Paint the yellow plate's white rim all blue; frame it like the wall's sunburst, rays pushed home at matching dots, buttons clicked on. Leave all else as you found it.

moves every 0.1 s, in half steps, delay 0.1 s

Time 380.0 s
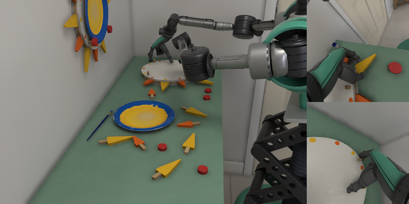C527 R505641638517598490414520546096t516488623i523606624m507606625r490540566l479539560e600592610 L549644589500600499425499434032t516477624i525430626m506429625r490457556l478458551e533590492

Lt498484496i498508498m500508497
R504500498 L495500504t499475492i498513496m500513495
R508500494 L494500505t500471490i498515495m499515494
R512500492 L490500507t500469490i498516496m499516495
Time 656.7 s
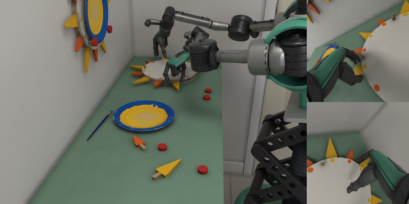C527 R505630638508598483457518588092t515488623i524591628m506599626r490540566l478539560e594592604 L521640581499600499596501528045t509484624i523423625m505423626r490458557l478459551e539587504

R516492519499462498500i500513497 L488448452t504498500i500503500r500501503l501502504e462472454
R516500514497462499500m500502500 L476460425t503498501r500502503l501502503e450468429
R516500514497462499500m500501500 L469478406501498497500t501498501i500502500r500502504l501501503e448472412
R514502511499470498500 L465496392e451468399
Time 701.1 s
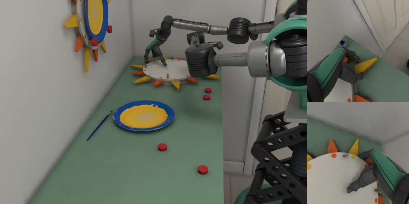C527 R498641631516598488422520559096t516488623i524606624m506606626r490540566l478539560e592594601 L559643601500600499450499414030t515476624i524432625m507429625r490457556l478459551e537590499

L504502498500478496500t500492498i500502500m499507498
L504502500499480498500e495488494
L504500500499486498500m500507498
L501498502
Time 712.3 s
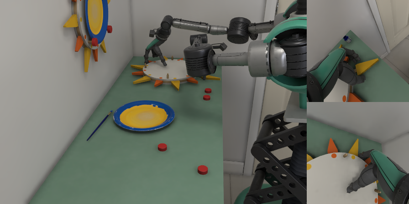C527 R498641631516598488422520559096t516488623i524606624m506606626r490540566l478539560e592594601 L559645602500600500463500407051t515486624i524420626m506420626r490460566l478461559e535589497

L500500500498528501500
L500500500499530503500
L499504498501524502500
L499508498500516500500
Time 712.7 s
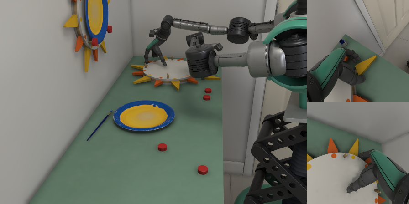C527 R498641631516598488422520559096t516488623i524606624m506606626r490540566l478539560e592594601 L558645602499600499446499416051t515486624i524420626m506420626r490460566l478461559e537590499

L499506498
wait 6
Lm501499500
hold
hold
hold
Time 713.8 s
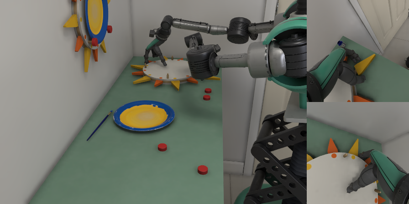C527 R498641631516598488422520559096t516488623i524606624m506606626r490540566l478539560e592594601 L558646602500600499442499418051t515486624i524420626m507420625r490460566l478461559e538592500

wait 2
Li499501499m500499500
Lt500494500i500506500m500505500
L499504498t500489500i500511500m500511500
Lt500488500i500512500m500512500
Lt500489500i500512500m500512500
Lt500500499i500505500m499500500
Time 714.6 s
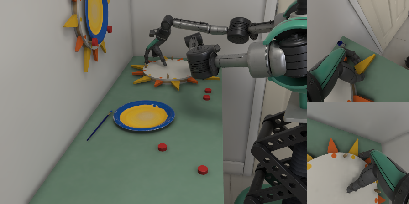C527 R498641631516598488422520559096t516488623i524606624m506606626r490540566l478539560e592594601 L558646601500600499442499418034t515479625i524430625m507429625r490460566l478461559e538592500

Lt500496499i500500499m499501500
Lt501491498i499501499m499502499r500500498l500500498
Lt501486497i499503499m500505498r500500497l501500497
L500500500i499505499
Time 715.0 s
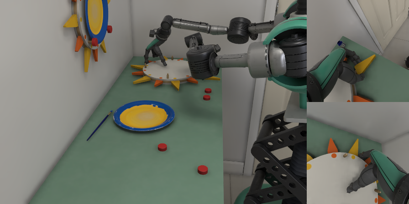C527 R498641631516598488422520559096t516488623i524606624m506606626r490540566l478539560e592594601 L558646602500600499442499418034t515479624i524430625m506430625r490460565l478461559e538592500

L500492500500496500500t501488498i499506499m500506498r500500497l501499497
L501484497500494500500r500500497
L503482492500490500500l500500498e486482489
L506488490r500500497l500500498
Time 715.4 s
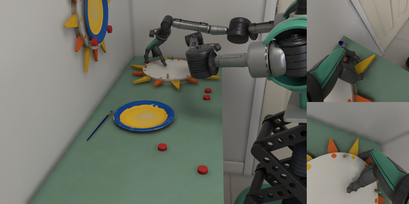C527 R498641631516598488422520559096t516488623i524606624m506606626r490540566l478539560e592594601 L558644601500600499445499417033t515478624i523431625m506430625r490460561l479460555e538591500

L506494495
Lr500499497l500499498
hold
hold
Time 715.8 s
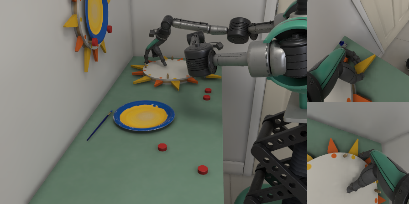C527 R498641631516598488422520559096t516488623i524606624m506606626r490540566l478539560e592594601 L559643600500600499447499415033t515478624i523431625m506430625r490460558l479460553e536589498

Lt500489498r500499498l500499498
hold
hold
Lr499498499
hold
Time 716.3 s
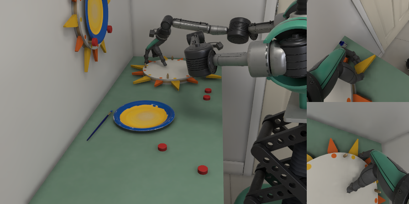C527 R498641631516598488422520559096t516488623i524606624m506606626r490540566l478539560e592594601 L559643600500600499447499415033t514478624i523431625m506430625r490458556l478458551e536589498

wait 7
L500502504500498500500t501487497i500507498m500507498
L497504508499496498500t501486497
L497504508m500508498
L495500504
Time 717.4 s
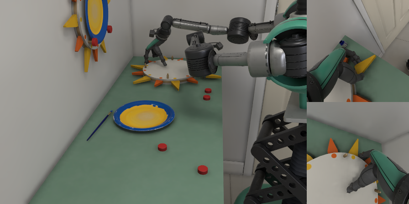C527 R498641631516598488422520559096t516488623i524606624m506606626r490540566l478539560e592594601 L559644601501600499448499415032t514478624i524431625m506430625r490457556l478458551e537589499

L496500502
L495498503
L493500504
L493498504
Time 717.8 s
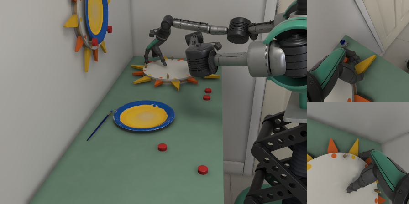C527 R498641631516598488422520559096t516488623i524606624m506606626r490540566l478539560e592594601 L558644602501600499448499415032t514478624i524431625m507430625r490457556l478458551e537590500

L494500501
hold
hold
hold
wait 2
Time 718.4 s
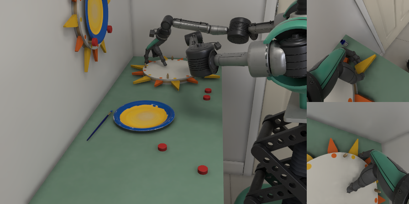C527 R498641631516598488422520559096t516488623i524606624m506606626r490540566l478539560e592594601 L558644602501600499448499415032t516478624i524431625m507430625r490457556l478458551e537590500

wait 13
L494498501t501474493i498513497m499513495r500500501l500500501
R505500497 L490498503t503460484i497520494m499520492
R511500495 L485500505t504455480i496523492m499522490
R512500497 L478500506t504454479i496524491m499524489
Rm500499500 L478500506t503455479i496525491r500500499l501500499
R504502498i499495502 L480498505
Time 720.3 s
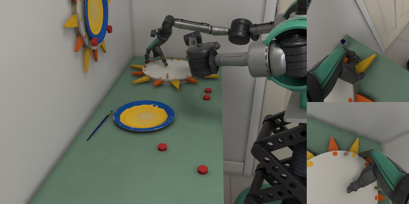C527 R500641630516598488422520559096t516488623i524610623m506609625r490540566l478539560e594595603 L557644603501600498448499415030t517476624i523431625m508431625r490457557l478458552e538590501

Ri499493503m500495501 Lm496523490
Ri498492503m500494501
Ri498490504m500493501 L487500502
Ri498489504m500492501
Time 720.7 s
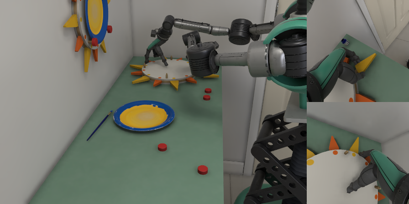C527 R500641631515598488422520559096t515488623i525612622m506611625r490540566l478539560e594596603 L556644603501600498447499415030t519476624i522431625m507431625r490457556l478458551e538590501

Ri498488504m500491501 Lt499456479
R505502497i498487505m500491501 L487500502t499454478i499527491m499524489
R507502496i498486505m500490501 L483500502
Ri498486505e509500509 L479500503
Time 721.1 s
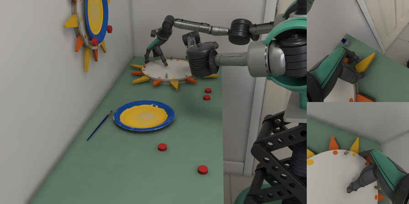C527 R500641631515598488422519559096t515488623i524610622m506610624r490540566l478539560e594596603 L555644603501600498448499415030t519476624i523431625m505432625r490457556l478458551e538590501

R508502494i498484505m500489502 L479500503t497453477i495526490
Ri498483505 L481500503
Ri498483505m500488502
Ri498483505 L487500502
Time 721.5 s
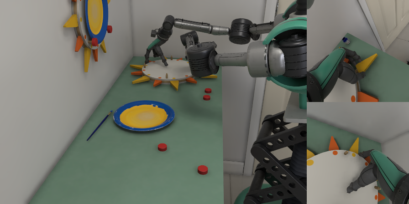C527 R500641630515598488422519559096t515488623i524610623m506609625r490540566l478539560e595595604 L553644604501600498448499415030t519476624i527432626m504432625r490457556l478458551e538590502

Ri498483505
R507502496i498482505m500488501 Lt496453477
hold
Ri497482505m500488501
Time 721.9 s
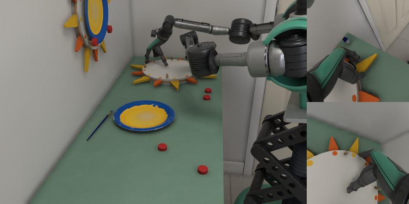C527 R500641630515598488422519559096t515488623i524608623m506607625r490540566l478539560e595595604 L553644604501600498448499415030t519477624i526432626m504432625r490457556l478458551e539590502

Ri497482505
hold
Lt496453477
Ri498483504m500491501
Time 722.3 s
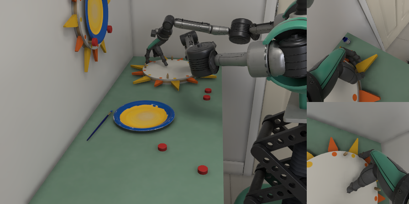C527 R500641631515598488421519559096t515488623i524606624m506605625r490540566l478539560e595595604 L553644604501600498448499415030t518477624i526432625m504432625r490457556l478458551e539590502

hold
hold
Ri498485504m500493501
hold
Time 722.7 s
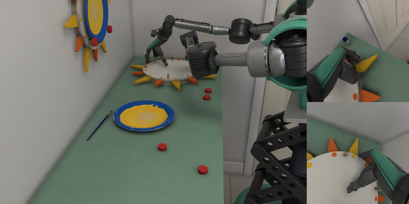C527 R500641630515598488422519559096t515488623i524604625m506604625r490540566l478539560e595595604 L553644604501600498448499415030t517477624i526432625m504432625r490457556l478458551e539590502

Ri498486504
Rm501494501 L486500503
R509502496 L482500504
Ri498487504m501495501 L478500506
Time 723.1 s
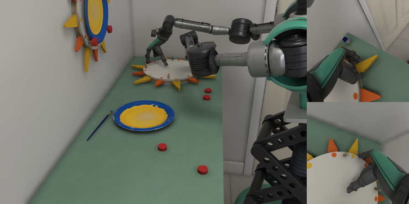C527 R500641630515598488421519559096t515488623i524604625m506604626r490540566l478539560e595595604 L553644604501600499448499415030t516477624i526432625m504431625r490457556l478458551e539590502

R511504495 L477502507
Rm501496500 L477502507t496453477i494526490m501525488
L475502508
hold
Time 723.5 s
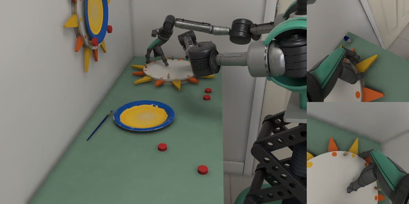C527 R500641630515598488422519559096t515488623i524606624m507607625r490540566l478539560e595596604 L551644605502600498448499415030t516477624i526432625m504432625r490457556l478458551e540590503

Rm500493501 Lt505452476i495525490m501524489
hold
L481500503
Ri498483505 L485500501501498502500
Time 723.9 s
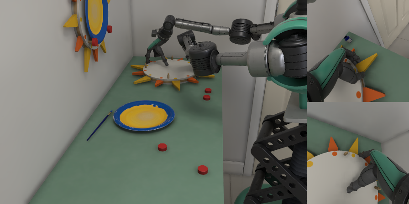C527 R500641630515598488421519559096t515488623i524608624m507608625r490540566l478539560e595596604 L550644606502600499447500415030t520476624i523431625m506432625r490457556l478458551e540590504

Rm500492501 L483500502
Ri497482505m500491501 L483500506
L482500509
Ri497481505 L481500507
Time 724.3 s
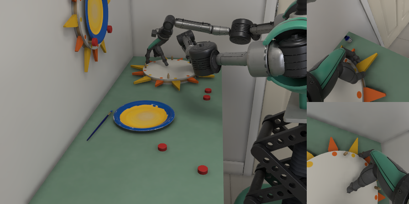C527 R500641630515598488421519559096t515488623i524608623m507607625r490540566l478539560e595596604 L550644606502600499447500415030t521476624i523431625m506432625r490457556l478458551e541590504

hold
Ri497480505m499491502
Rm499490502
Ri497480505 Lt500458481i498523492m499520491
R504504500i497479505 L489500501501498502500t499481495i499510498m499509497
R499502503 L500500500500500500500t500501500i499500500m499500500
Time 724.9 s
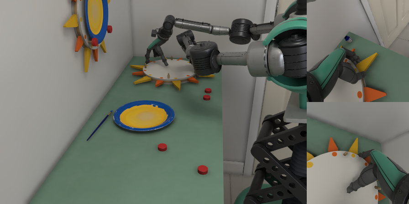C527 R500641630515598488421519559096t515488623i524607624m506607625r490540566l478539560e595596604 L550644607502600499447500415030t522476624i523431625m507432625r490457556l478458551e541590505

R495500504500500500500 L504500498i499499500m499499500
R494500505m500493500 L504500498t499501500i499498500m500498500
Ri498487503m500496500 L504494498t499501500i500498500m500498500
R500498500i498491502m500500499 L505486497t499504500i500496500m500496500r500500501
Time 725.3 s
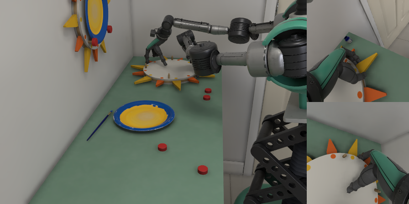C527 R498641631515598488421519558096t515488623i523598627m506599627r490540566l478539560e593594603 L551644606502600499446500416035t522479625i523429626m506430625r490457556l478458551e541591505

Ri499495501m500506499 L507474496t496510500i500491500m500489500r500503503l500501501
R502496499i499497501m500508499 L508466494t495503500i501497500m500494500r500502506l500502505e489478492
R502476499i500499500 L492466470500492500500t495504500i501494500m500493500l500501504
R502446499i500502500 L467474442500480500500t497506500i501491500m500492500r500500503l501501506
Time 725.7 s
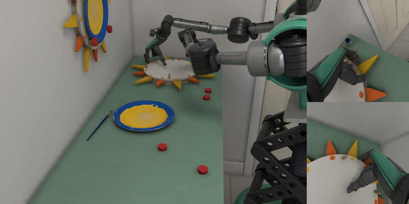C527 R498641632515598488421519559096t515488623i522595627m506603626r490540566l478539560e593593602 L552640606502600499447500415049t519486625i523422626m507421625r490460559l478459552e540589504

R511428481501502502500i501504499 L446486417499470498500t498512500i500485500m500487500r500500502
R526424458i502508498 L435490407498466496500t499516500i500483500m500483500r500500502l501501504e444490394
R548440434502502504500i502509498 L431496405498466496500t499518500i500485500m500482500r500500502l500500502e453488391
R561452421500504504500 L431498405498466496500t500517498i500489499m500485500r500500502e465488392
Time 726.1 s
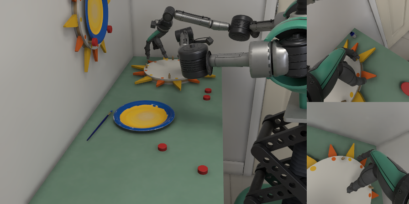C527 R500629628514598488422518559096t515488623i522598627m506606625r490540566l478539560e596592606 L543636592503600499463500407072t515496625i524408626m507409626r490460563l479461558e529586487

R569464413498504505500i500505498 L434498406498466496500i500492498r500500502l500500501e475490394
R569464408498504505500i500503499 L431496405498466496500r500500502e483490397
R568466407500504504500 L431498405499466498500e490490398
R566464408499504503500 L428498404499466498500e498490401
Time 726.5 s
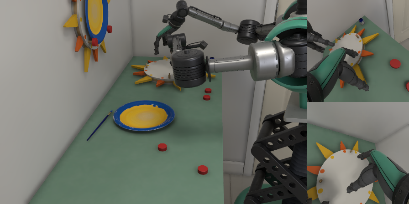C527 R513620612509599489422514561096t516488623i523603625m506606625r490540566l478539560e607599612 L529636573505600500486500401096t515512623i524395625m507394626r490460565l479461560e523584465

R567466409497504504500 L431500405499466498500e504490404
R564466408498504505500 L431498405498466496500
R559472402500504504500e504494507 L433498404498466496500
R546478395500504504500e494468510 L431496405499466498500
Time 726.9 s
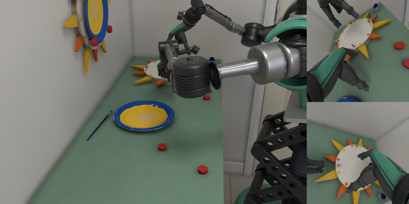C527 R526613594505599489424511564096t516488623i523606624m506606625r490540566l478539560e612603614 L515636554507600501510500400096t515513623i524394624m507394626r490460566l479461560e524582445

R529494390500504504500e478456506 L430500403499466498500
R507508387498504505500e462454494 L431498405501466497500
R484526390498504505500e447458479 L431500405501466497500
R463536398501504506500e439474463 L431498405501466497500
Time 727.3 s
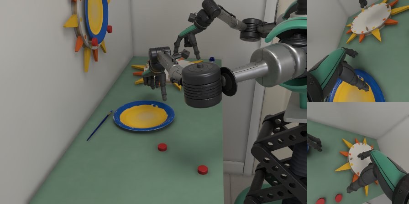C527 R533612572500599490425507566096t516488623i523606624m506606625r490540566l478539560e608596615 L501636534508600503533500406096t515513623i524394624m507394626r490460566l479461560e529581429

R452548406501504506500e436498447 L430498403499464498500
R446554413501504506500e438516437 L433498404499464498500
R442552417501504506500e443518430 L431496405501466497500
R440552418501504506500e449516427 L431496405501466497500
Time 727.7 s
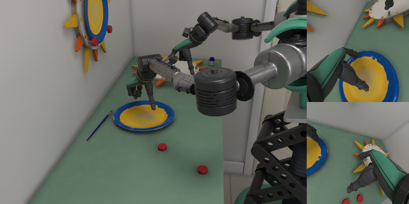C527 R524621553496599490427504568096t516488623i523606624m506606625r490540566l478539560e595594605 L487635515509599506556500417096t515513623i524394624m507394626r490460566l479461560e535579417

R444548423501504506500 L432498406502466499500
R450546431501502506500 L436498411500468500500
R461534448501502506500 L449498427500474500500
R473524464 L463498447500480500500
